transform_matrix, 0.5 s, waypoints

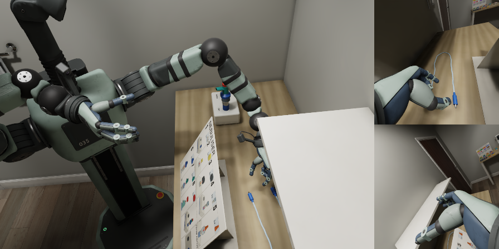R 428 86 1379, 39 92 -2, 91 -39 -11, 81, tips 13 -10 103, 18 89 104, 3 90 105, -11 90 102. L 490 421 907, 2 -51 -86, -99 -14 6, 28, tips 13 -12 105, 12 -67 106, 5 -37 62, -8 -34 55. Base. Camera 872 -5 1755, -64 31 -70, 54 84 -12
right matrix: 0.110 0.914 0.389 0.428 -0.021 -0.390 0.921 0.086 0.994 -0.109 -0.024 1.379; gripper: 0.081; thumb: 0.013 -0.010 0.103; index: 0.018 0.089 0.104; middle: 0.003 0.090 0.105; ring: -0.011 0.090 0.102
left matrix: 0.154 -0.988 0.018 0.490 -0.848 -0.141 -0.511 0.421 0.507 0.064 -0.859 0.907; gripper: 0.028; thumb: 0.013 -0.012 0.105; index: 0.012 -0.067 0.106; middle: 0.005 -0.037 0.062; ring: -0.008 -0.034 0.055
base: 0.000 0.000 0.000

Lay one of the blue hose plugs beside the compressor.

right matrix: 0.110 0.914 0.390 0.427 -0.022 -0.390 0.921 0.086 0.994 -0.109 -0.023 1.379
left matrix: 0.154 -0.988 0.018 0.489 -0.848 -0.142 -0.510 0.421 0.507 0.063 -0.860 0.907; index: 0.012 -0.068 0.106
base: -0.015 0.015 -0.120
